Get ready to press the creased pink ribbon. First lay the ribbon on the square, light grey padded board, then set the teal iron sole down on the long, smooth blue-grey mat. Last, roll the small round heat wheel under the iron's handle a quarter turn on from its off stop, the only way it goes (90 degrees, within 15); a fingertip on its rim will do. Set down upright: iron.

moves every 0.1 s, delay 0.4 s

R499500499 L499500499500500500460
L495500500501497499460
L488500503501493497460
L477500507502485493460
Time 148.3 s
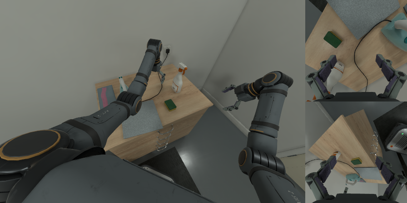C552 R605618345474591532479527406106e587599259 L501616387500600500407500537106e473587315

L464500512503478489460
L452500515503471486460
L444501517503466483464
L440502516501463482500
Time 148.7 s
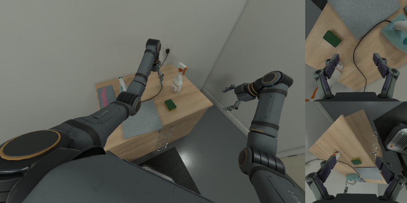C552 R605618345473591532479527406106e586599259 L500616387501600501406501533088e472588315

L438504515499461481500
L438506511497461480500
L437509508496461480500
L437512504494462480500
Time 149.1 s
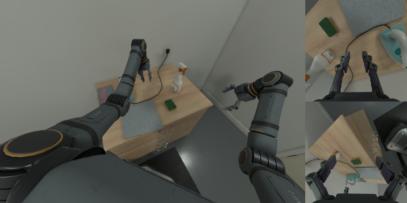C552 R605618345473591532479527406106e587599259 L488616391513599505401512508037e460592316

L436515500492462480500
L436519496490463480500
L435522492489463480500
L435526487487464480500
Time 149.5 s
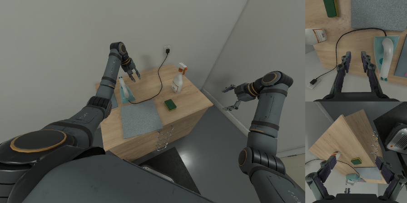C552 R605618345473591532479527406106e587599259 L467618396531594513413534463031e439594314

L436529483486464480500
L437533478485465481500
L439535475484467482500
L441537471483469484500
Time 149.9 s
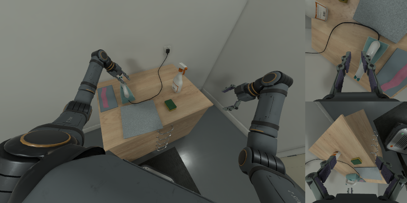C552 R605618345473591532479527406106e587599259 L447624396544588519443543430031e418594307

L443539469483471485500
L445541466483472486500
L447542465483473486500
L450541465483475487500
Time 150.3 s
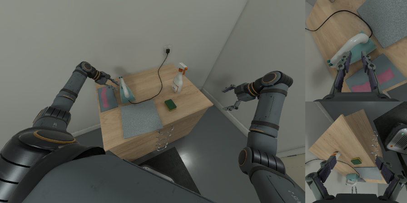C552 R605618345473591532479527406106e587599259 L428634390554581523482537409031e402590296

L453538466484477488500
L461532471486481490500
L470525477489485493500
L481517485493490495500
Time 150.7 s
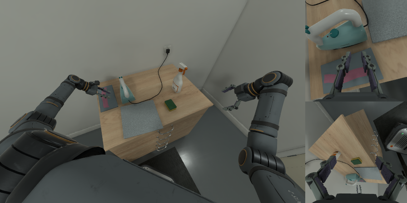C552 R605618345473591532479527406106e587599259 L411647380559577525516520403031e393586288

hold
hold
hold
hold
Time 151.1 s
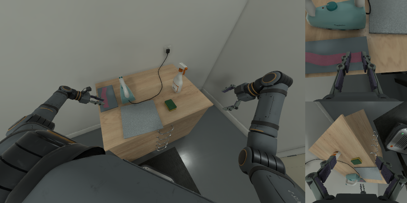C552 R605618345474591532479527406106e587599260 L399656372562574527537503407031e392587285

hold
hold
L501500497
hold
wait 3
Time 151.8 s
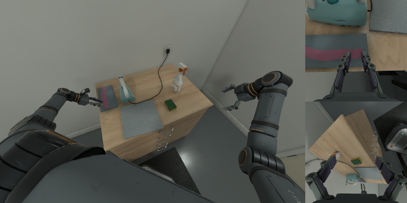C552 R605618345474591532479527406106e587599259 L397658371562574527540500408031e393588286

L505501500
L510503501
L516507503
L517512503
L514514503
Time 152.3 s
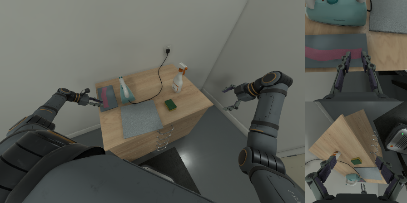C552 R605618345474591532479527406106e587599260 L397658370562574527540500408031e392587285

L508514501
L504510500
hold
hold
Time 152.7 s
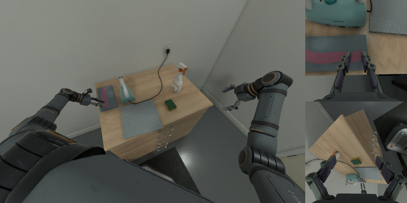C552 R605618345474591532479527406106e587599260 L401660371562574527540500408031e393589285

hold
hold
L500502499
L500504499
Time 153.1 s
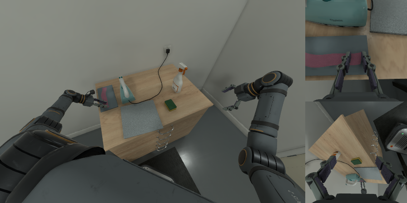C552 R605618345474591532479527406106e587599259 L403663372562573527540500408031e396592286

L500506499
L501507499
L501508498
L501508498
L501500499
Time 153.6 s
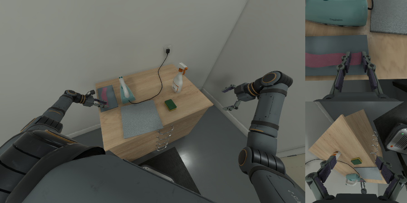C552 R605618345474591532479527406106e587599259 L403664372562574527540500408031e396592287

hold
L500500499
hold
hold
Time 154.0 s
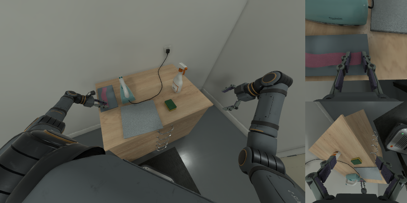C552 R605618345474591532479527406106e587599260 L403665372562573527540500408031e398593288

hold
L501500498500500500490
L500500498500500500490
L500500498500500500490
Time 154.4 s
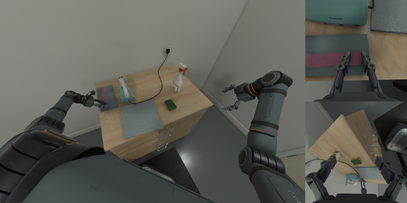C552 R605618345474591532479527406106e587599260 L403665372562573527540500408031e397593287

L500500499500500500490
L501500499500500500490
L501500499500500500490
L501500499500500500490
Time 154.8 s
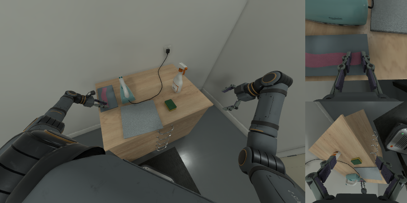C552 R605618345474591532479527406106e587599260 L403665372562574527540500408027e397592287

L501500498500500500494
L501500498500500500495
L501500499500500501495
L500500499
